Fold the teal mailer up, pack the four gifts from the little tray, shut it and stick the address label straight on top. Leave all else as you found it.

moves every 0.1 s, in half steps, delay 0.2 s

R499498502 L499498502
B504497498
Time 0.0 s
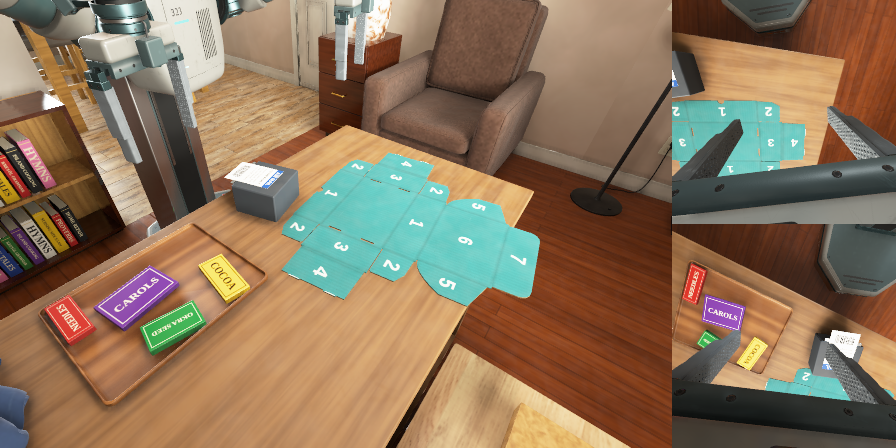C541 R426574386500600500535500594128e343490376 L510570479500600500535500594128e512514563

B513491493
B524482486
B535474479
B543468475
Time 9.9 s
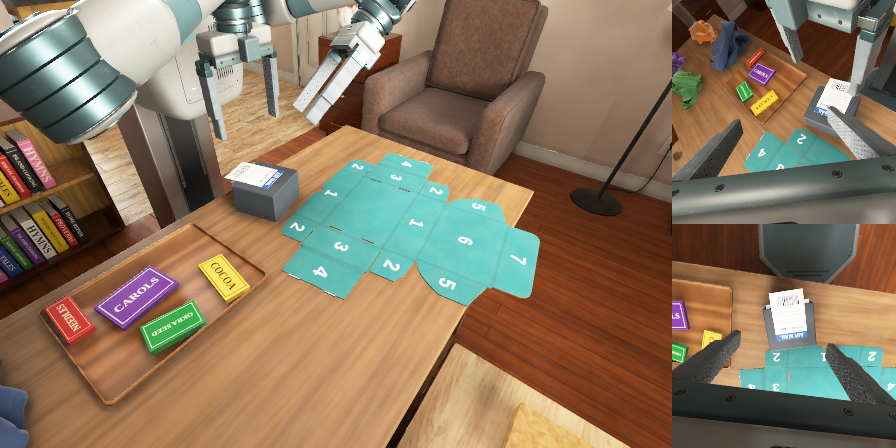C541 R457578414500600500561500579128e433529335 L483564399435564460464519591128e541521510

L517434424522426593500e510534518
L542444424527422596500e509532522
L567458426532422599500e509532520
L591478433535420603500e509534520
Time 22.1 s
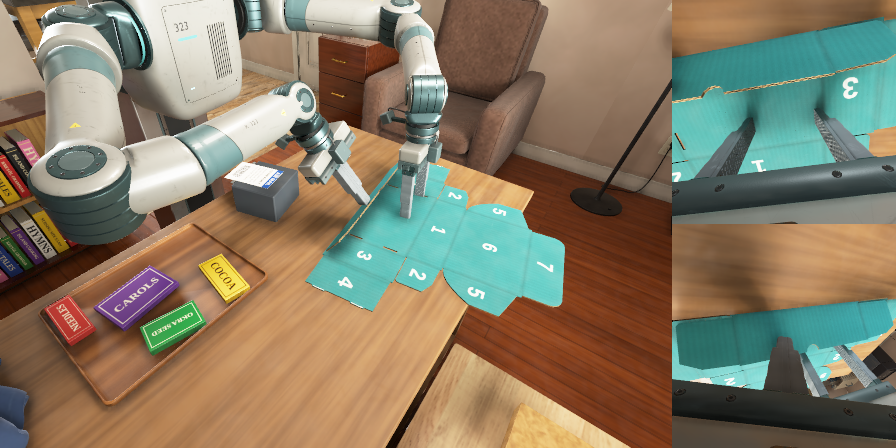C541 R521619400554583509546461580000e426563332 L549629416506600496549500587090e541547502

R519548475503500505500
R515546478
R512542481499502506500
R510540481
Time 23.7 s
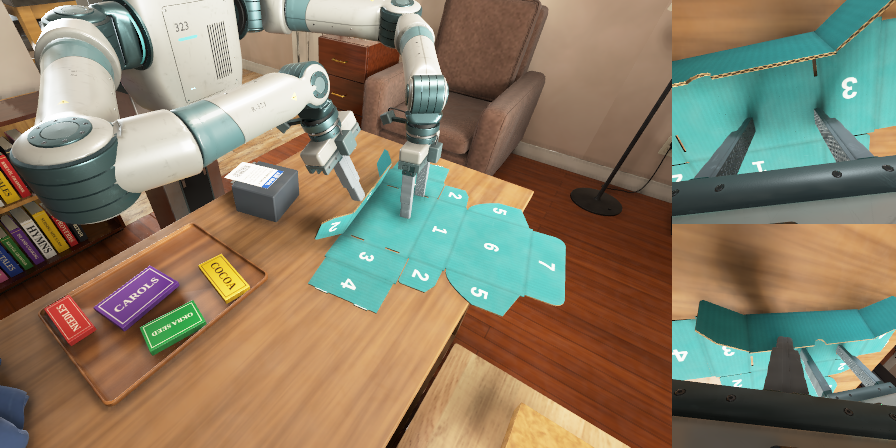C541 R512608396535594507549476584000e429549332 L550629416506600497549500587090e541547502

R536512348492496537500 L497534505
R554530347493494530500
R566548357494488526500
R576566369493482522500
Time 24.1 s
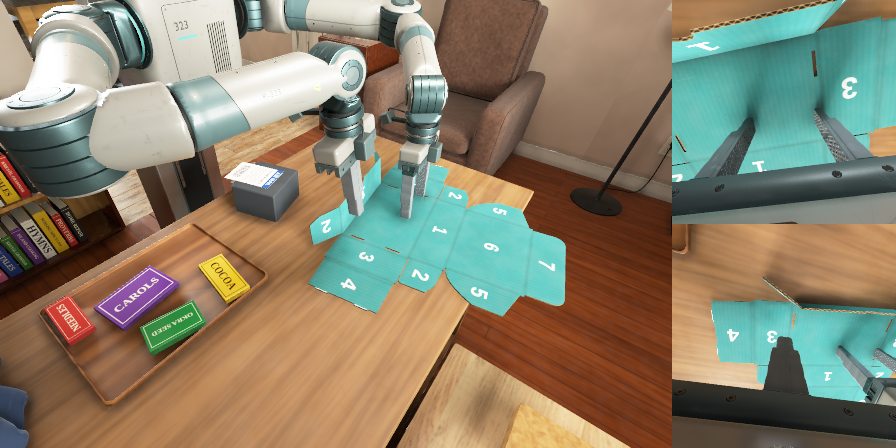C541 R516608370511599502549493587000e431545333 L550629416506600497549500587090e541546502

R580588386494478516500e578530549
R577598408495476512500
R555576439495482505500
R529542468
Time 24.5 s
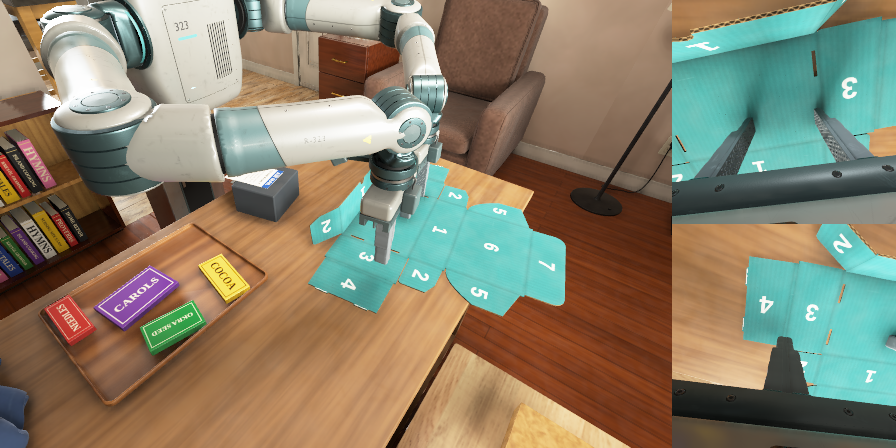C541 R527619353501600501540498592000e442549340 L550629416506600496549500587090e541547502

R512516489
hold
hold
R502502501500500500500
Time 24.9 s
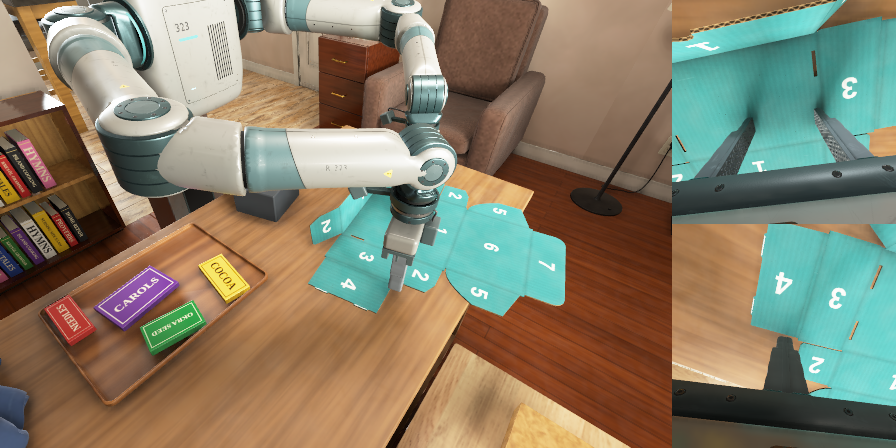C541 R530625349500600500536500593000e446551343 L550629416506600496549500587090e541547502

hold
hold
R500500500
R514508499500496500500 L500532502500500498500
R540522495500490500500 L507530494497494495500
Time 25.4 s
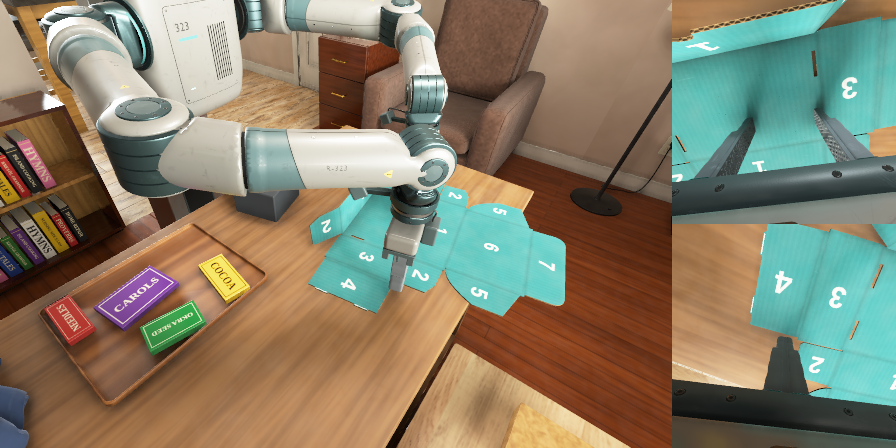C541 R531625349500600500536500593000e446551343 L550629416506600496549500587090e541547502

R553532498500488500500 L510528491496490493500
R544532502 L510528491495490489500
R526524506
R513512511 L507530496496496493500
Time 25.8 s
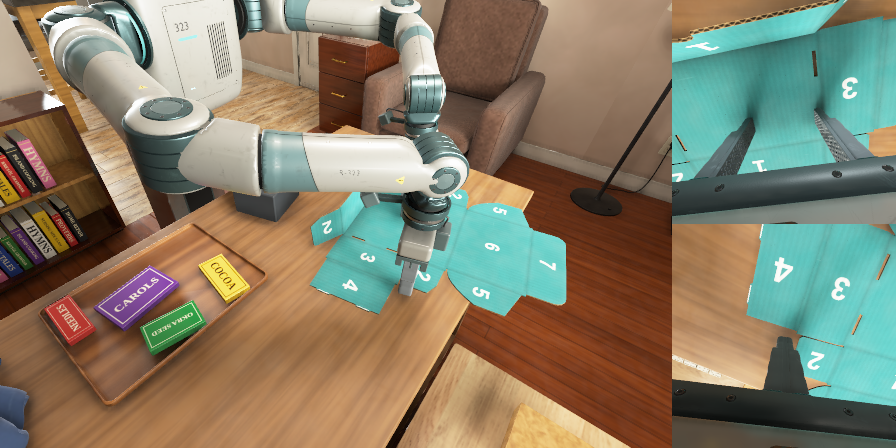C541 R538629349500600500531500595000e453554349 L550629416510599495546500589090e541546502

R510504514 L505530497
R507502513
R506502509496500493500
R506498509488500476500
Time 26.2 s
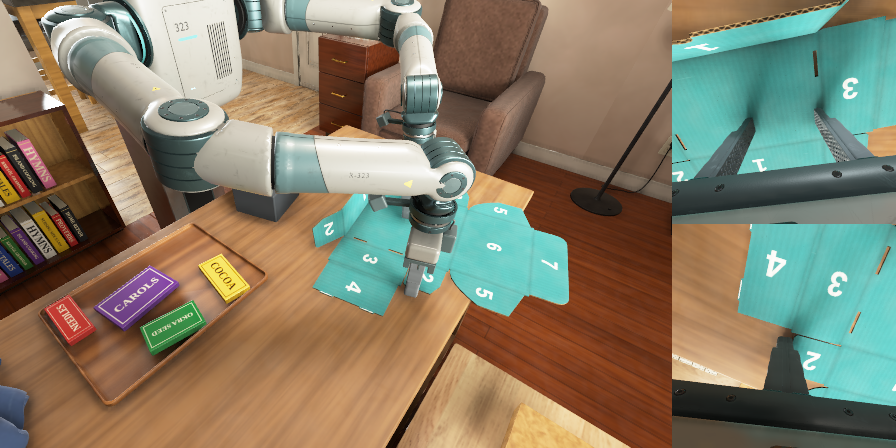C541 R539630350500600500531500595000e454555350 L550629415511599494546500589090e541546502

R506496509483500463500
R505492511479498454500e419498435
R503494514490516457500e428506447
R500496516510546465500e444512462
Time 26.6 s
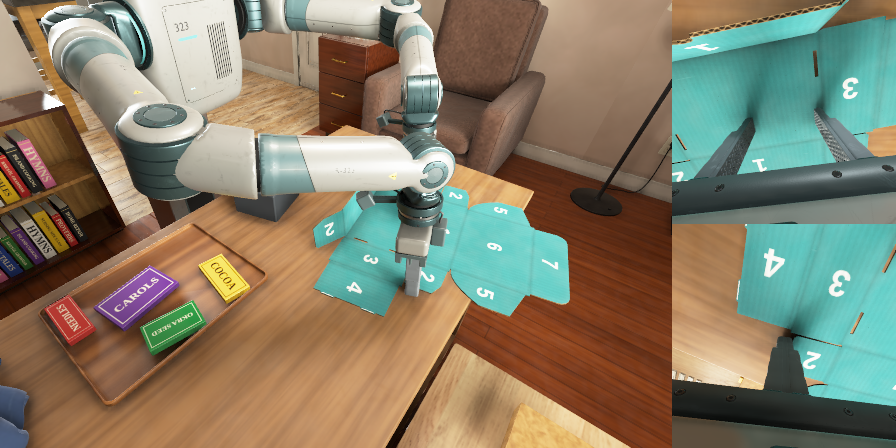C541 R539629350516598489532505595000e445555343 L550629415511599495545500589090e541546502

R500496518532556478500
R501492520545540491500
R506486525554516495500
R509478529561498489500
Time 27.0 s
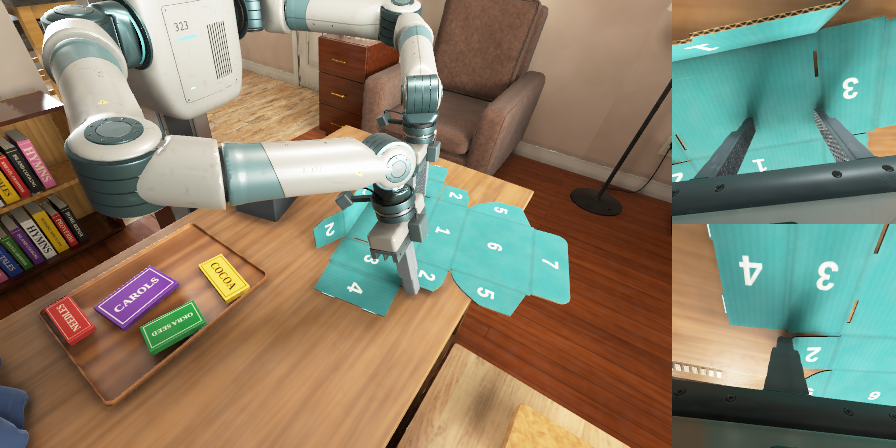C541 R539628351529595492554490584000e437556337 L550629415511599495545500589090e541546502

R515466538562488485500
R519458545554484483500
R523454554540480488500
R527452559528476495500
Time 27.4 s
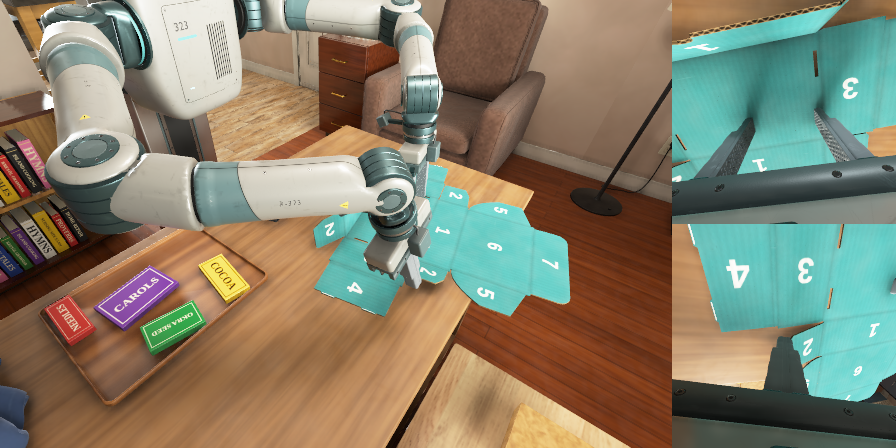C541 R540623353535591523550461577000e432561335 L550629415511599494545500589090e541546503

R530450555517476504500
R534460564509480510500
R539480577499486515500e583474554
R543506584490492517500e585476562
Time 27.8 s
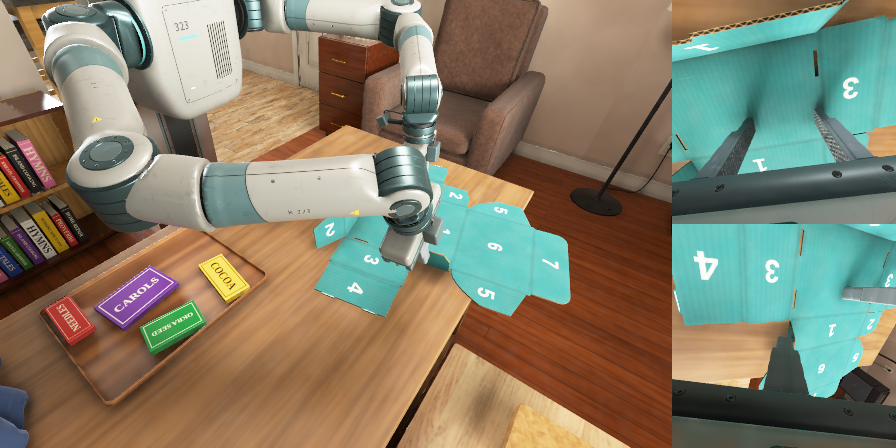C541 R545616364530587539540451578000e440561340 L550629415511599494545500589090e541546502

R540530581483496516500e579486563
R536546572480500513500e570496559
R527556553478500511500
R519556537478500511500
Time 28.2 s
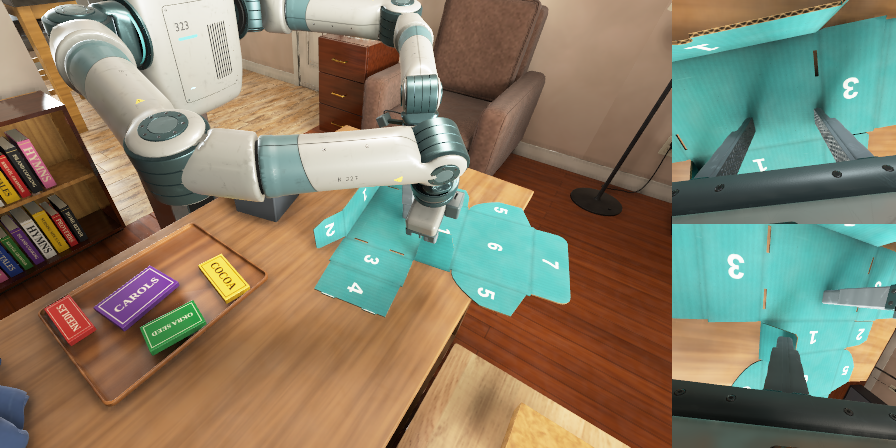C541 R551619377521592533541461582000e453558349 L551629415511599494545500589090e541546502

R511548522480500511500
R507534511483500508500
R503520503489500505500
hold
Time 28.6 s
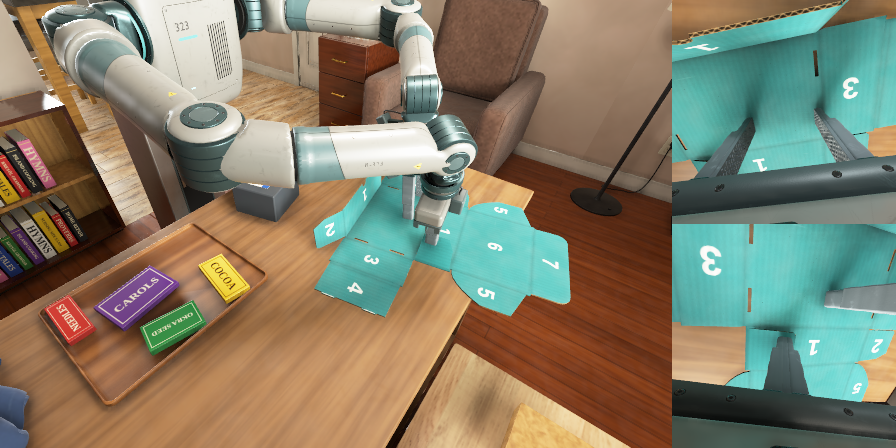C541 R554627382515597522544474586000e460558356 L551629415511599494545500589090e541546502

R499492496500500500500
R496466491505500497500
R488440474
R479422454500500500500
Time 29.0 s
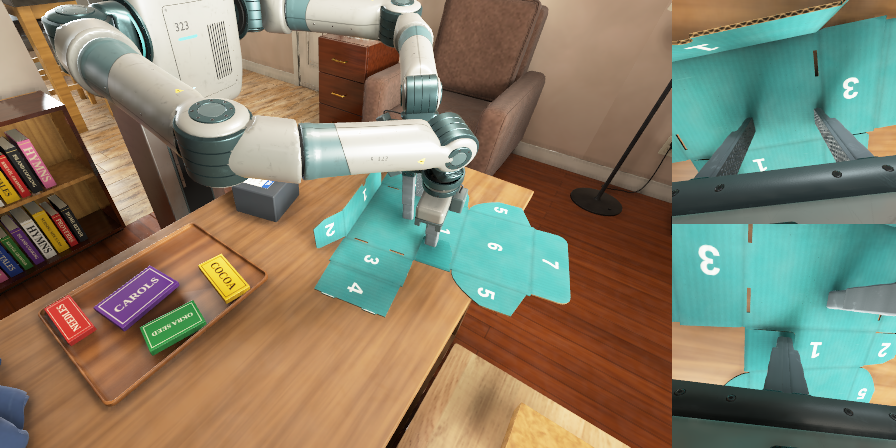C541 R554624381515597521543474586000e460557356 L551629415511599494545500589090e541546502

R475420446492500508500
R479422456485500514500e513436509 Le500518498
R492436459482500519520e532438531
R509452442479500517500
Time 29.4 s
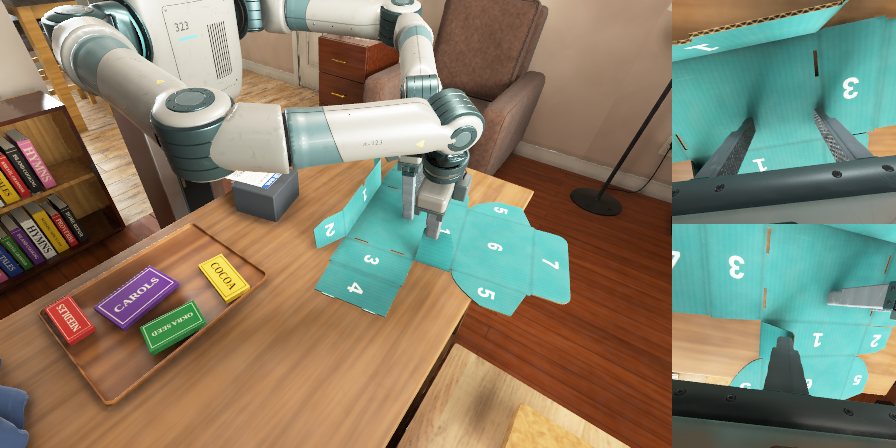C541 R550611373511598517544480587000e458550353 L551629415511599494545500589090e541546502

R514474439482500512533
R512494456
R505506478
R502508493
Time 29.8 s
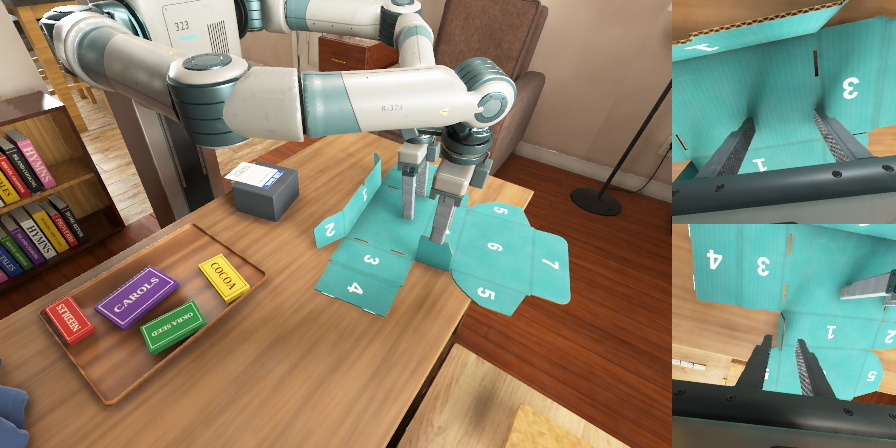C541 R551607365504600509545490589036e464543359 L551629415511599494545500589090e541546502

R501506498498500500500
hold
hold
hold
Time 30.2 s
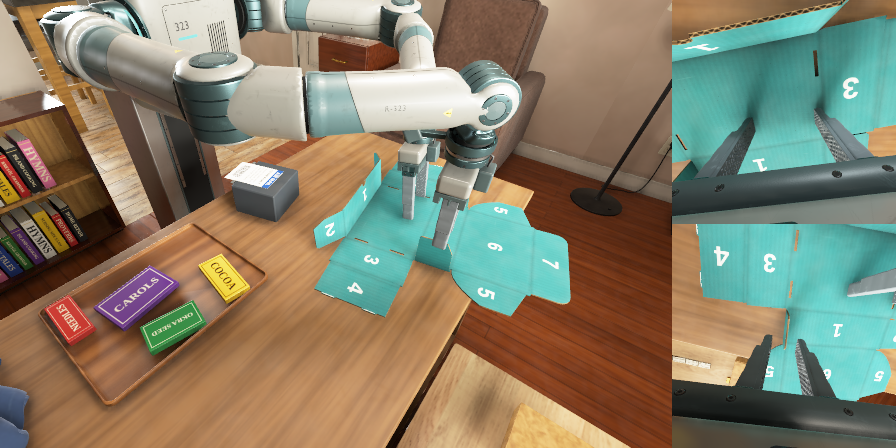C541 R552607365504600508545491589036e464543360 L551629415511599494545500589090e541546502

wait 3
R500502500
hold
hold
R512526497500496500500
R522546497500492500496
R520556499
R515546501
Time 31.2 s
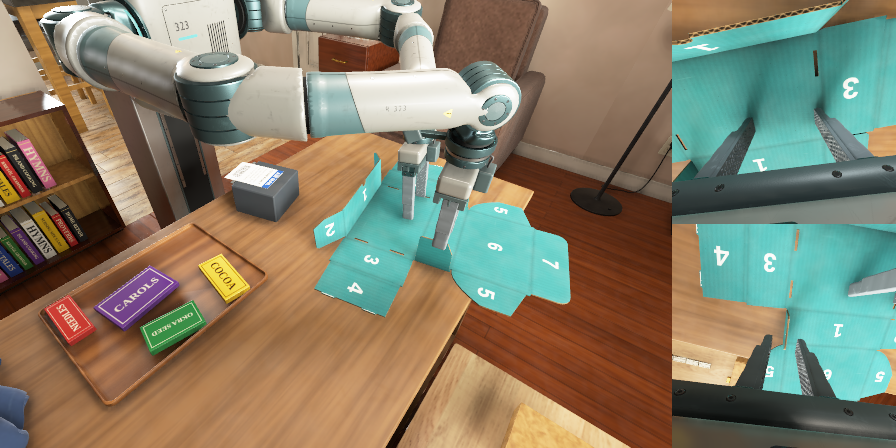C541 R552609364504600508544491589034e466545362 L551629415511599494545500589090e541546502

R506530501
hold
R500506500
R500502500500500500496
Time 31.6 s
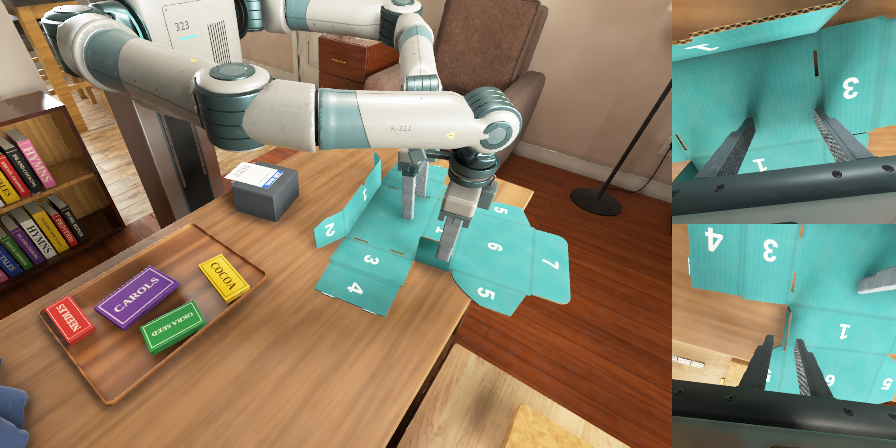C541 R555616364504600508542491590032e468548365 L551629415511599494545500589090e541546502

hold
R500500500500500500496
R500500500
R500500500500500500496
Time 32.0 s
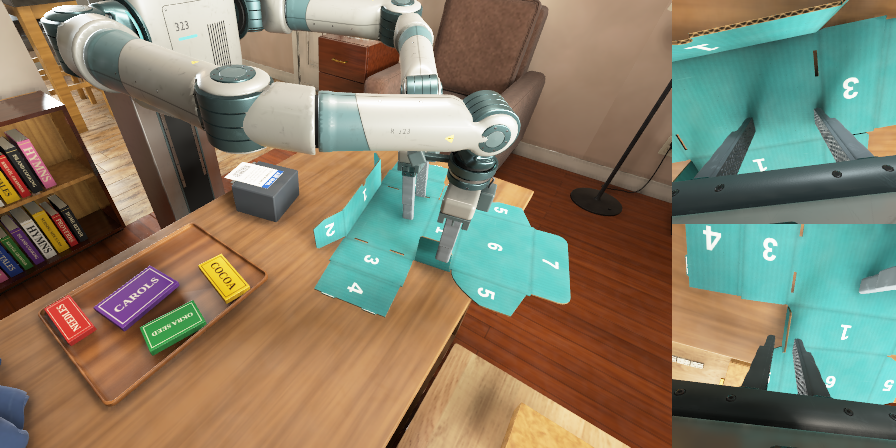C541 R555617365504600508542491590023e468548364 L551629415511599494545500589090e541546502

hold
R500500500500500500496
hold
R500502498500500500496
